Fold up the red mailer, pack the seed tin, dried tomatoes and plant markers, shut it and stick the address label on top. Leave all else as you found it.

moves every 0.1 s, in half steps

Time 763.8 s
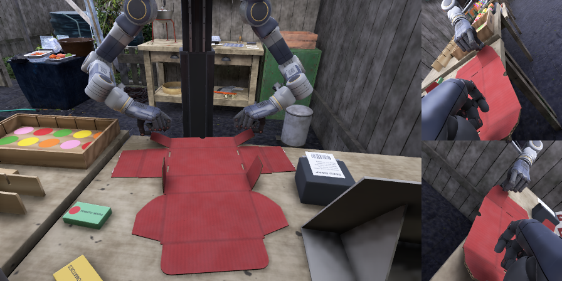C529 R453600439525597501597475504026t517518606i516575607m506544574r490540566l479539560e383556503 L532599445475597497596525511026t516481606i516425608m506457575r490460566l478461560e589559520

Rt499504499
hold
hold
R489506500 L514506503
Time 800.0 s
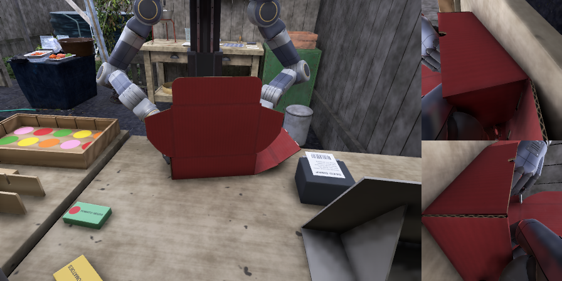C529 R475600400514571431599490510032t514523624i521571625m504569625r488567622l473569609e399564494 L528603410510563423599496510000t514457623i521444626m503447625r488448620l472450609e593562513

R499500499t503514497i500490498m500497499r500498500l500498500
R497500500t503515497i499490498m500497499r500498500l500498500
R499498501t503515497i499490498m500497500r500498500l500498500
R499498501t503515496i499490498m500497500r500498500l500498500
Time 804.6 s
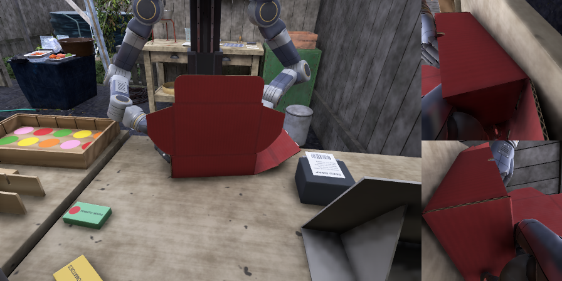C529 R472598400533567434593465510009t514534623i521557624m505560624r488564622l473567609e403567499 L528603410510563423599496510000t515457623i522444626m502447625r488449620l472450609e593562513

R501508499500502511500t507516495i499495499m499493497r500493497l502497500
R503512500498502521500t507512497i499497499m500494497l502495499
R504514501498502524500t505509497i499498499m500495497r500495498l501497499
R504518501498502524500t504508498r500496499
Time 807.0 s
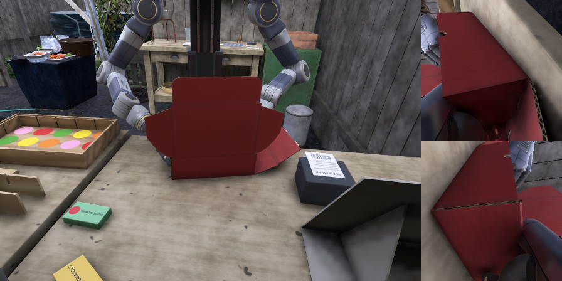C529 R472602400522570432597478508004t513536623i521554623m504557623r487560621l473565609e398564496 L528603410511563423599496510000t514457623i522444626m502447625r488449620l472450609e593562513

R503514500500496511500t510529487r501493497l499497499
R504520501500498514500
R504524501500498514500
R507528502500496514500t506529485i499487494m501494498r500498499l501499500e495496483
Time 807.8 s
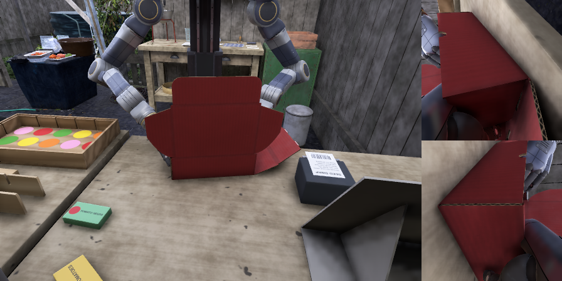C529 R471603400511572431599494510004t512539622i519556624m504558623r488560620l473562609e394560490 L528603410511563423599496510000t514457623i522444626m502448625r488449620l472450608e593562513

Lt506465479m503515491
Rt506525488i501487494
R508534500501500501500t505518493i501491497m500496499r500499500 Lm502514492
R508540500t505513496i501494498m500497500r500500501 Li498516493m500512494
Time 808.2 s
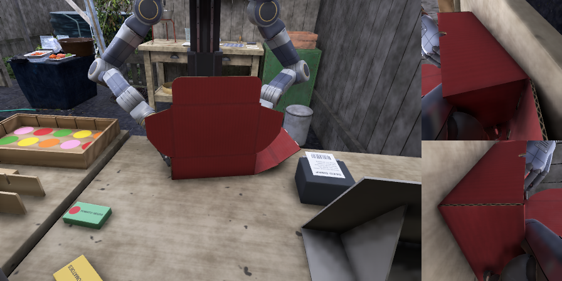C529 R471603400512572431599492509004t511538622i520556624m504558624r487560620l473562609e394560490 L528603410511562423599496510000t515457623i522444626m507447625r488449620l472450608e593562513

R507544502500500500500t505510497i500496499m500498500 Lm499510495l501502500
R506548500t505508498i500497499m500499500l499501500
Rt505506499i500498499
Rt506505500
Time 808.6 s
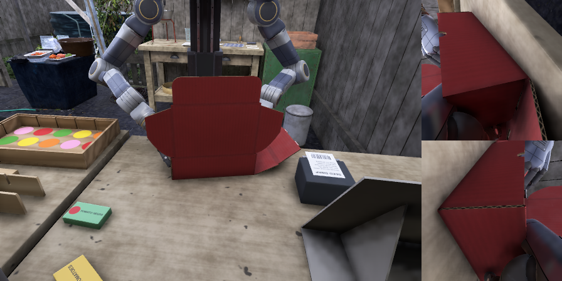C529 R472604400512573433599491508006t509537622i521556624m504558624r487560621l472563609e394560490 L528603410511563423599496510000t515457623i521444626m506447625r488449620l473450609e592562513

Rt506504500i500499500
R506544497m500499500 Lm499512494
R506542497491496506500t506508498i500498500r500499500
R506534497490496513500t508519493i500492497m500496499r500497499
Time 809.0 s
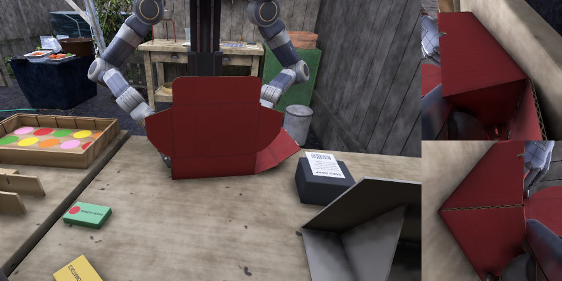C529 R472604400511575435599493509006t510536622i521556624m504558624r487560621l472563609e394560489 L528603410511563423599495511000t515457623i521444626m506447625r488449620l473450609e592562513

R506524497487496518500t509530486i499486494m500493497r500496499l500499500e503502497
R506516497488496520500t509529485i499485493e504504499
R506510497488500520500t509531485i499483493m501491496r501496499e510508502
R506508497l500499500e511510509
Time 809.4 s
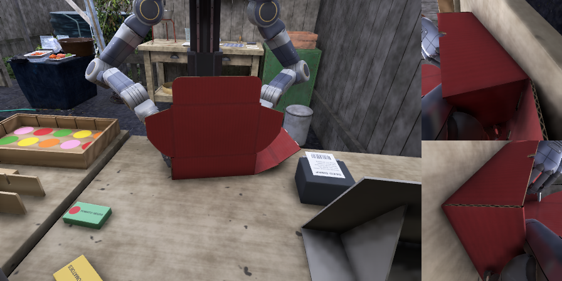C529 R472604400504574433599505511004t511538622i519557624m504557624r488557621l472562609e394559486 L528603410511563423599496510000t515457623i521444626m506447625r488449620l473450609e593562513

hold
hold
R501508499494500503500 L501508501t504472486i499512495m499509495
L500504503t501490497i499504499m500503499r500501500l500501500
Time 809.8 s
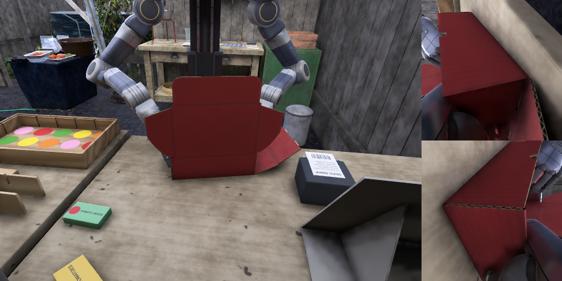C529 R471604400503573432599506511004t512538622i519557625m505557624r488557621l472562609e394559487 L528603410511563423599495510000t515457623i521444626m505447625r488449620l473450609e593562513

L500500503t500501500i500499500m500499500r500499500l500499500e511492494
L501494501501500501500t500502500i500498500m501498500r500498500l500498500e517488489
L504478504511500506500t500502500i500497500m501497500r500496500l499496500
L504460507525502512500t500503500i500496500m501496500r500495500l499495500
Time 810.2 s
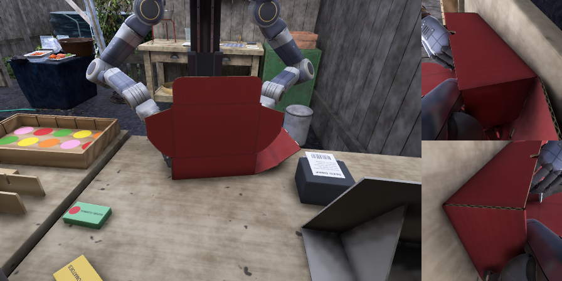C529 R472604400503573432599506511004t512538622i519557625m505557624r488557621l472562609e394559487 L529601411510566426599496510002t515460624i521442626m506444625r488446620l473448609e596560511

R501508499 L507454510535502516500t500510500i500493500m500491500r500490501l499485500
L508452509539502517500i500494499m498492500r500491501l500488500e527476457
L510450510541502516500l500492500e519482459
L508450511541502516500t500503500i500499500r500497501l500496500
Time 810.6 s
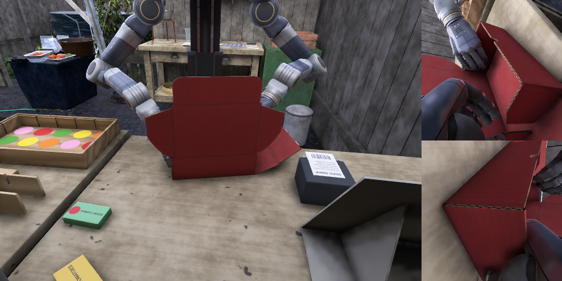C529 R472604400503573432599506511004t512538622i519557625m505557624r488557621l472562609e394560487 L530590414498587451599507509020t515470624i521435625m505436625r488436621l472435609e603554501

L510452510539502517500l500498500
L514454509537502517500
R493508496 L528460506531502517500
R486508491 L544468505525502517500
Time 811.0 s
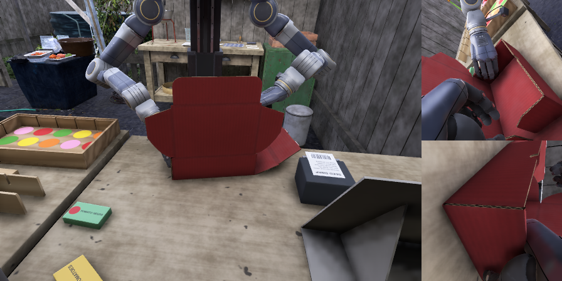C529 R472604400503573432599506511004t512539622i519557625m505557624r488557621l472562609e394559487 L533582416487595472598516510020t515471624i521435626m504435626r488435622l472433609e607548493

R473508484 L568478501515502521500
R466508480t506531484i501482492l500499500 L585488498505500523500
R465508481 L596500498500500525500e494512540
R468510484 L599512498498500530500e490514530
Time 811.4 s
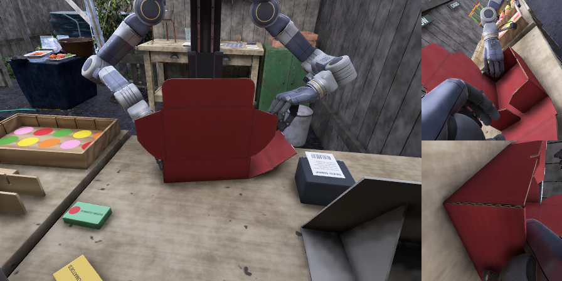C529 R466603396503573432599506510004t513538623i523557625m505557624r488557621l472561609e391557485 L551578416470593479594533511020t515471624i521435626m504435626r488435622l472433609e607549500

R479510490 L595528500497500534500e484520515
R487510496 L585544504497500537500e482522501
L554560504497500534500e479524487
L520570500497500528500
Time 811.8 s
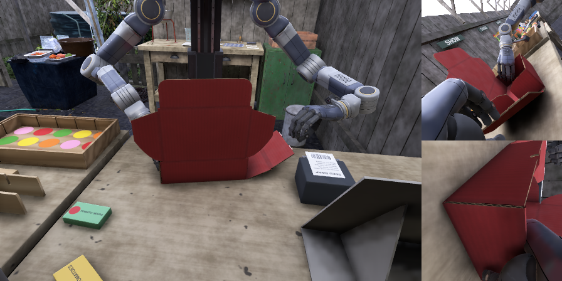C529 R465603395503573431599506510004t513538623i524557625m505557624r488557621l472561609e390556485 L568587417446581476581557509020t515471624i521435626m504435626r488435622l472433609e603554502

L492568500497502528500
L479556498498500527500
L482534498500500517500
hold
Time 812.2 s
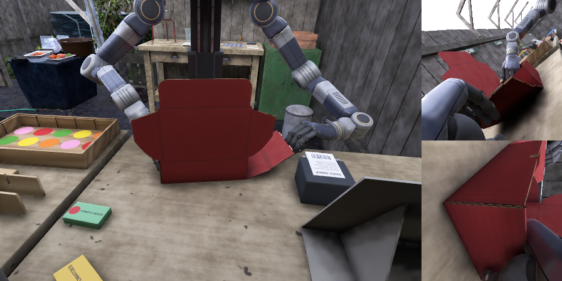C529 R465603395503573431599506510004t513538623i524557625m505557624r488557621l472561609e390556485 L565598416431568474569572508020t515471624i521435626m504435626r488435622l472433609e597560496

hold
hold
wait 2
L497500500
Ri496481491m499492497l500499500 L496500499
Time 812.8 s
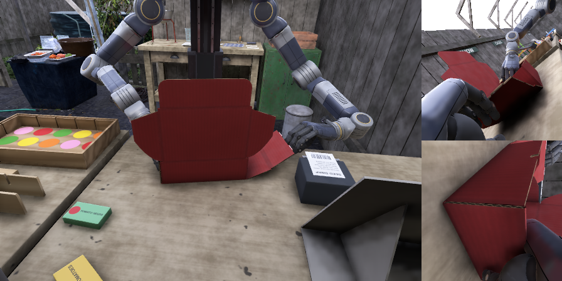C529 R465603395503572431599506510004t513538623i524557625m505557624r488557621l472561609e390556485 L565598416432568475569572508020t515471624i521435626m504435626r488435622l472433609e597560496

hold
hold
hold
L472488494500502500500t500504500i500496500m500496500r500496500l500496500
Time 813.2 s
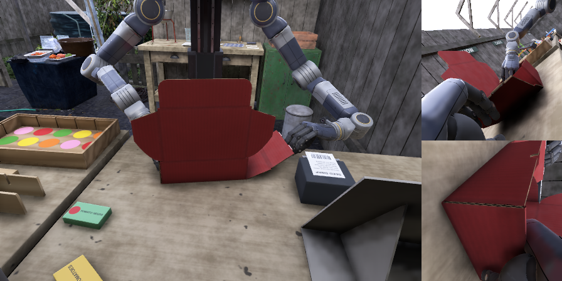C529 R465603395503572431599505510003t514538623i527556625m504557625r488557621l472560609e390556486 L565598416432568475569572508020t515471624i521435626m504435626r488435622l472433609e596560495

Rt504532483i493480490l500499500 L448476487t500513500i500488500m500488500r500490500l500488500e494504500
L441468488500502503500t500518500i500482500m500485500r500483500l500485500e493506507
L442462495m500486499r500485500l501489500e491510511
Ri501482492m501492496 L443462496499500504500m499487499l500494500e487512513
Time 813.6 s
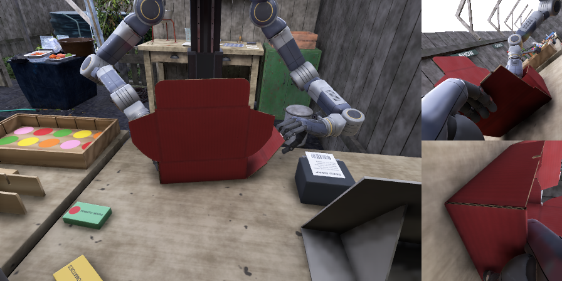C529 R464604395502573432599506510004t511538622i517557624m503557625r488557621l473559609e390556485 L553592414430568476568573507051t515486624i521419626m504421625r488420622l473419610e595561497

L445464495m499491499l500496500e489510508
L442468492500500503500m500493500e489508503
L441474488500500500500m500497500e490508496
L437480486500500494500e493504490
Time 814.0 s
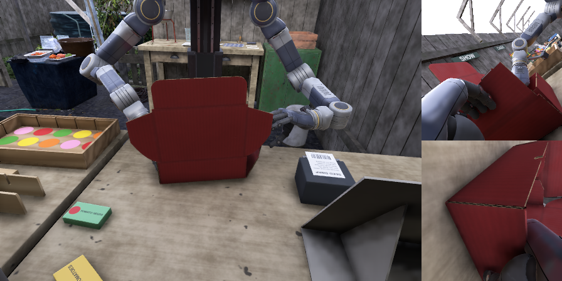C529 R464604395502573432599506510004t511538622i516557624m504557624r488556621l473559609e390555485 L541585412429567476567574507060t515489624i521417626m504412625r488416622l473415609e592563497

L435488485500500489500m500501500e497500486
L437494484500500480500m500504500e503494480
Rt506531483r500499500l500499500 L439500484502500473500m500505500e513486473
L446510485503498463500e523476464
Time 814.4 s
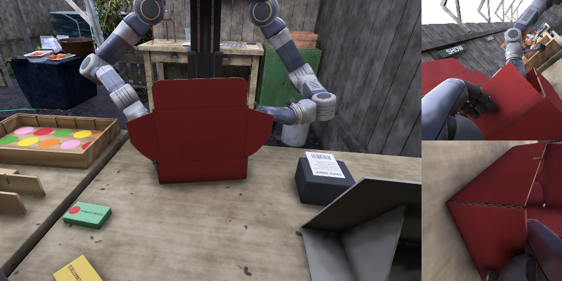C529 R464604395502573432599506510004t511538623i516557624m504557624r488556621l473559609e390555485 L527584408440576477577563507057t515489624i521419626m504415625r488416622l473415609e594561492

L454520487503498458500i500497499e527466457
L462528490499498456500
L468530490495496458500m500500501
L475524488484492463500i500498500
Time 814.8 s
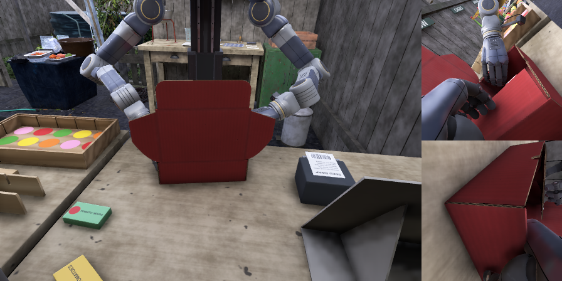C529 R464604395501573432599507509004t511538622i517557624m504557624r488556621l473558609e390555485 L520590405467592476593535509058t515489624i521416625m504417625r488416622l473415609e599554483

L482516490475492469500
L490506493482494481500i500500501
L497500497492498494500
Rt505531484i503482492l500499500 Li500502501
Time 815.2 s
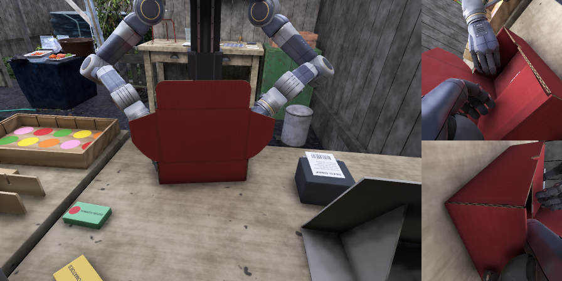C529 R464604395501573432599507509004t511538622i517557624m504557624r488556621l473558609e390555485 L518592403482592464597523509059t515489624i521415625m504417626r488416622l473415609e600552481

hold
L500504500499500499500t500495500i500504500m500505500r500504500l500503500
L500510497489498494500i500511500r500505500l500504500e503502506
L501518496479496493500t500499500m500505500e501506516
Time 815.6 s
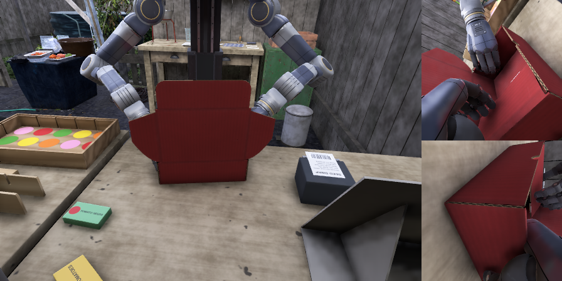C529 R464604395501573432599507509004t511538622i518557624m504557624r488557621l473557609e390556485 L518592403484590460597521509054t515488624i521417626m504420626r488419622l473417610e600553482

L503522494475496491500t500501500i500504500m500506500r500505500l500503500e497512525
L502522493473498490500t500492499m500502499r500505500l500505500e491518525
L502522493472498488500i500500499
L502522493475496488500t500491499i500503499m500501499r500504500l500505500
